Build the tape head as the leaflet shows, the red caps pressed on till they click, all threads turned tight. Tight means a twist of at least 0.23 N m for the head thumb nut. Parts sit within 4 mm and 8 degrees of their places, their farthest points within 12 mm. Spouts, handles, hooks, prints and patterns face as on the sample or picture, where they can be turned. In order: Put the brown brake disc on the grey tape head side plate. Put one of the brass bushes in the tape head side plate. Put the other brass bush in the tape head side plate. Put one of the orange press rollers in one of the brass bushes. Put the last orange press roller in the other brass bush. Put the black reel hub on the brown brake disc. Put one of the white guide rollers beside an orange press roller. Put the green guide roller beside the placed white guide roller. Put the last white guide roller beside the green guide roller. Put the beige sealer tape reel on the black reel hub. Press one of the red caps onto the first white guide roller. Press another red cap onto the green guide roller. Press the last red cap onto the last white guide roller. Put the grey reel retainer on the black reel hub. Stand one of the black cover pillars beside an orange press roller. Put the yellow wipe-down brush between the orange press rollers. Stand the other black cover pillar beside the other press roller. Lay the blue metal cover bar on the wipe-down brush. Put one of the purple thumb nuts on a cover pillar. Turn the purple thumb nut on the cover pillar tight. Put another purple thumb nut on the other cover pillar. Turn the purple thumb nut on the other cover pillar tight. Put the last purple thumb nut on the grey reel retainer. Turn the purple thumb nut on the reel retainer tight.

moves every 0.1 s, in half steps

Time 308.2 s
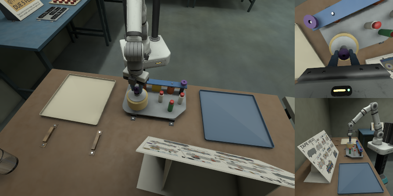C553 R487644368500600500586500449033e487530442

R500500500500614500500
R498500500500614500500
R498500501500614500500
R498500501500614500500
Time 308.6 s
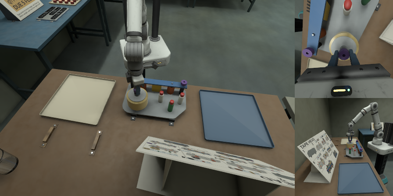C553 R488644368500600500520500402033e487530442

R498500501500614500500
R498500501500614500500
R498500501500614500500
R500500502500614500500
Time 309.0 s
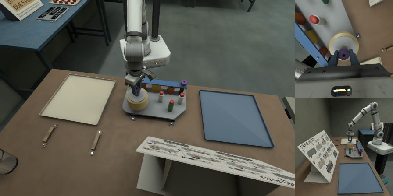C553 R487644368500600500450500413033e487530442

R499500504500614500500
R499500504500614500500
R499500504500614500500
R499500504500614498500
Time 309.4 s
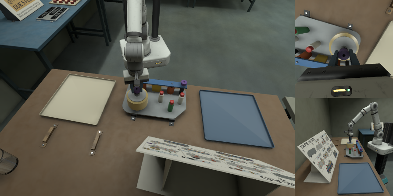C553 R487644367500600500401499489033e487530442

R499500504500614500500
R501500504500614500500
R501500504500614500500
R501500504500614500500
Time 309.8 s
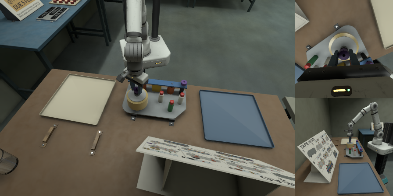C553 R487645367499600500425500566033e487530442

R501500502500616500500
R501500502500616500500
R501500502500614500500
R501500502500614500500
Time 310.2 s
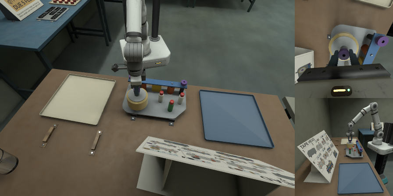C553 R487645368500600500500500600033e487530441

R501500502500614500500
R502500500500614500500
R502500500500614500500
R502500500500614500500
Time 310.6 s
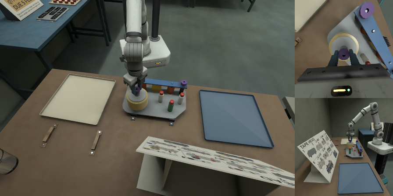C553 R487645368500600500574500567033e487530441

R502500500500606500500
R502500500500568500500
R500500500500526500500
hold
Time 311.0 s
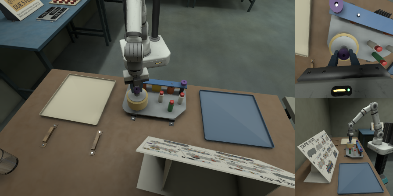C553 R487645368500600500597500523033e487530442

hold
R500500500500500500510
R500500500500500500508
hold
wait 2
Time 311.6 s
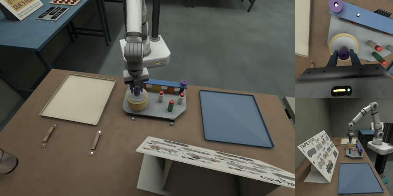C553 R487645368500600500597500522037e487530442

hold
R500500500500474500500
R500500500500430500500
R500500500500398500500
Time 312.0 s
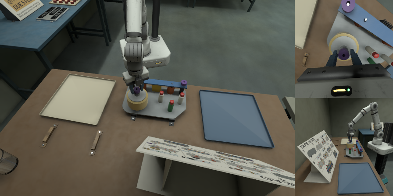C553 R487645368500600500585500553041e487530441

R500500500500388500500
R500500500500386500500
R500498500500386500500
R500498500500386500500
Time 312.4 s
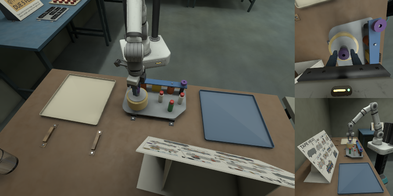C553 R487645368500600500518500598041e487530441

R500500500500386500500
R500500500500386500500
R500500502500386500500
R500500502500386500500
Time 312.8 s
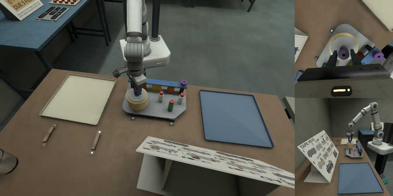C553 R487645368500600500439500579041e487530442

R500500500500386500500
R500500500500386500500
R500500500500386500500
R500498500500386500500
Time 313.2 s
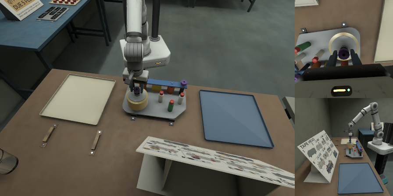C553 R487645368500600500400500508041e487530442

R500498500500386500500
R500500500500386500500
R500500500500386500500
R500500500500386500500
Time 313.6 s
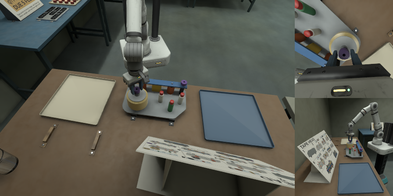C553 R487645368500600500427500431041e487530442

R500500500500386500500
R500500500500386502500
R500500500500386502500
R500500502500386500500
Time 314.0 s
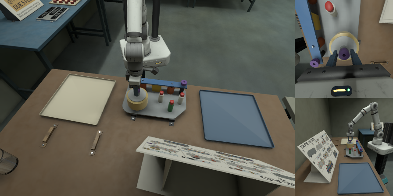C553 R487645368499600500502500400041e487530441

R500500502500388500500
R500498500500388500500
R500498500500386500500
R500500500500386500500
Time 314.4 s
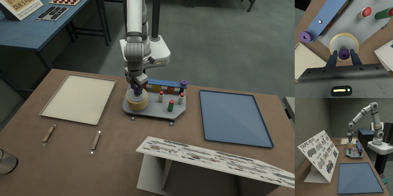C553 R487645368500600500575500434041e487530442

R500500500500386500500
R500500500500410500500
R500500500500454500500
hold
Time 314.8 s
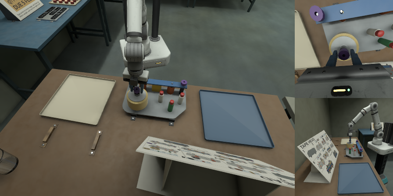C553 R487645368499600500598501480041e487530442

hold
R500500500500502500486
hold
hold
hold
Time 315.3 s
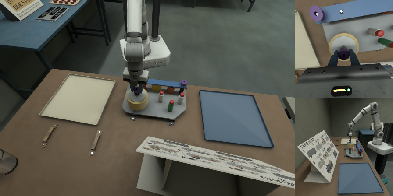C553 R487645368499600500598501480032e487530441

hold
hold
R500498500500508500500
R500498500500546500500
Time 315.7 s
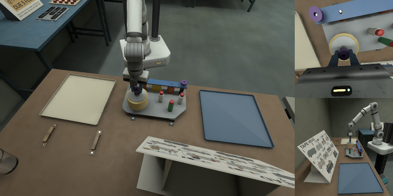C553 R487645368499600500597500474031e487530441

R500500500500588500500
R500500500500610500500
R500500500500614500500
R500500500500614500500
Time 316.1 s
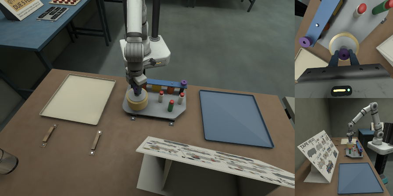C553 R487645368500600500549500413031e487530441

R500500502500614500500
R500500502500614500500
R500500502500614500500
R500500502500614500500
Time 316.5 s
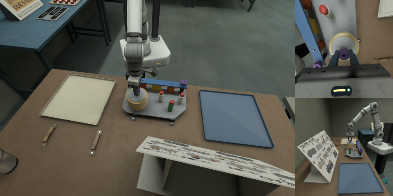C553 R487645368500600500469500405031e487530441

R500500502500614500500
R500500502500614500500
R500498502500614500500
R499498504500614500500
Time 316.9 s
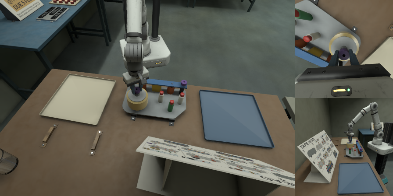C553 R487645367500600500409500459031e487531441

R499498504500614500500
R499498504500614500500
R499498504500614500500
R501498504500614500500
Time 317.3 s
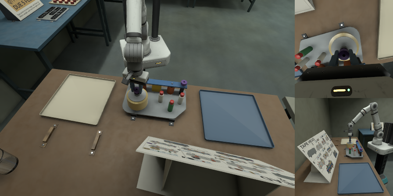C553 R487645367500600500409500541031e487530441

R501498504500614500500
R501498502500614500500
R501498502500614500500
R501498502500614500500
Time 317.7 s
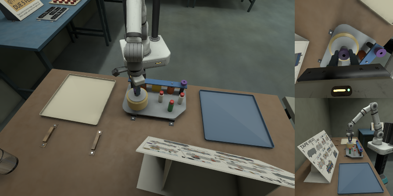C553 R487645368500600500469500595031e487530441

R501498502500614500500
R501498502500614500500
R501498502500614500500
R501498502500614498500
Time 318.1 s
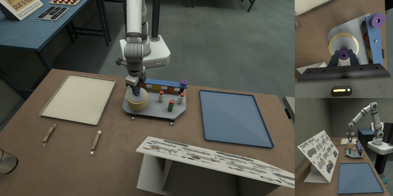C553 R487645368500600500549501587031e487530441

R502498500500614498500
R502498500500614498500
R502498500500606498500
R502498500500568498500
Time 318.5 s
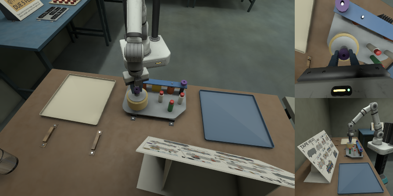C553 R487645368499600500596501527031e487530441

R500498500500526500500
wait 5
R500496500
hold
hold
R500496500500500498510
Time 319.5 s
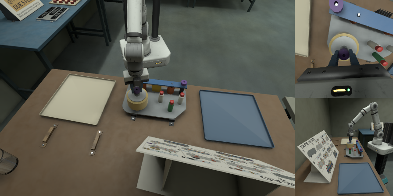C553 R487645368499600500597501523031e487530441

R500496500500500498509
hold
hold
R500502500500476500500
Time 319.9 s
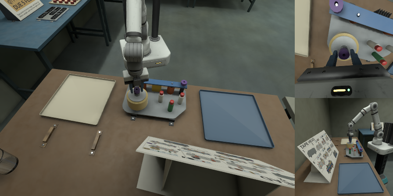C553 R487645368500600500597500523040e487530441

R500502500500432500500
R500500502500400500500
R500500502500390500500
R500500500500388500500
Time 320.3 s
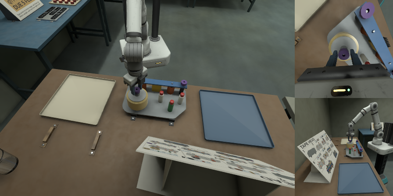C553 R487645368500600500558500582040e487530441

R502500500500388500500
R500498500500388500500
R500498500500388500500
R500500500500388500500
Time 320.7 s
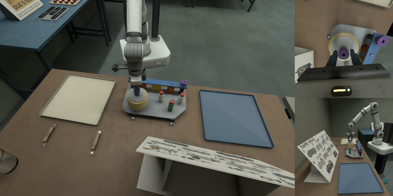C553 R487645368500600500479500598040e487530442

R500500500500388500500
R500500500500388500500
R500500500500388500500
R500500500500388500500
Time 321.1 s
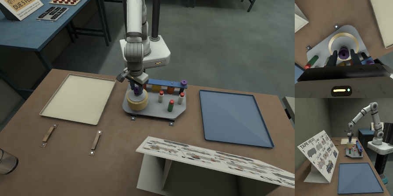C553 R487645368500600500414500551040e487530441

R500500502500388500500
R500500502500388500500
R500498500500388500500
R500498500500388500500
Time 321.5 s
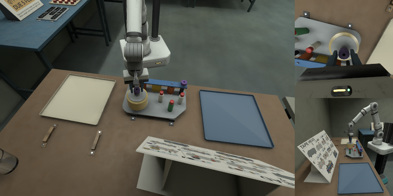C553 R487645368500600500404500472040e487530442

R500500500500388500500
R500500500500386500500
R500500500500386500500
R500500500500388500500
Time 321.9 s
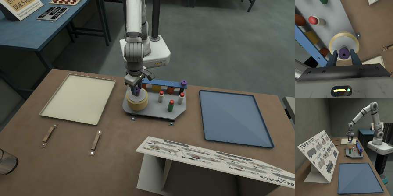C553 R487645368500600500456500410040e487530442

R500500500500388500500
R500500500500388500500
R500500500498388500500
R500500500498388500500
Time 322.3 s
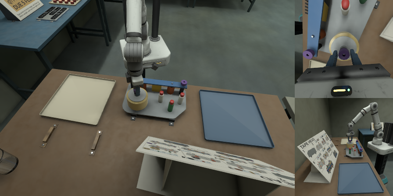C553 R487645368500600500535500406040e487530441

R500498502500388502500
R500498500500388502500
R500500500500388500500
R498500500500412500500
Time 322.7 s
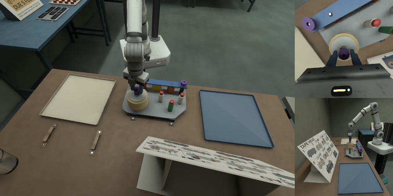C553 R487645368500600500592500461040e487530442

R500500500500456500500
hold
hold
R498500500500500500487
hold
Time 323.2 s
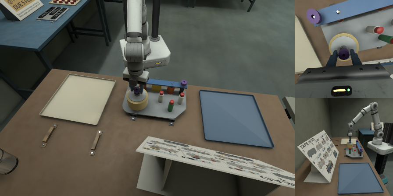C553 R487645368500600500596500471040e487530441

hold
hold
R500500502500508500500
R500500502500546500500
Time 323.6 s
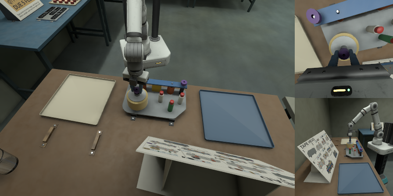C553 R487645368500600500595500469032e487530441

R500500502500588500494
R500500502500610500500
R500500502500612500500
R500500502500612500500
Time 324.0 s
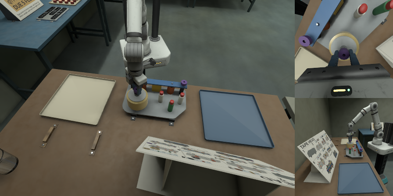C553 R487645368500600500552500414032e487530441

R500500502500612500500
R500500502500614500500
R500500502500614500500
R500500502500612500500
